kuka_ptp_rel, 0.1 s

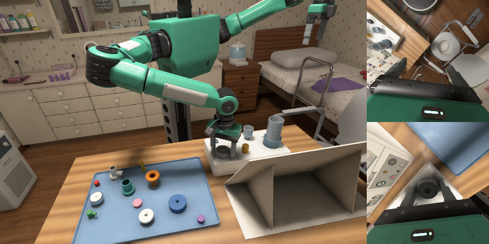R joints 98 49 -116 104 -90 69 121, 568 -270 95, 0 0 -100, -92 -39 0, 64. L joints 120 39 -102 92 -67 97 -128, 597 212 414, 0 0 -100, 0 100 0, 110. Torso joints 645. Base. Camera 928 -696 579, -69 49 -53, 62 78 -8

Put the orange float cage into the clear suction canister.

R: PTP_REL {A1 0.25, A2 0.10, A3 0.14, A4 0.13, A5 0.19, A6 0.29, A7 -0.04}
